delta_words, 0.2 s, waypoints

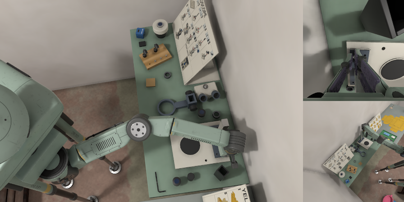R 214 1244 303, -1 100 9, -99 0 -14, 5. Base. Camera 1295, -9 90 42, 100 10 0

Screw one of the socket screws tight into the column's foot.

R away 1 cw 26 tipleft 2 close 3 B500500500
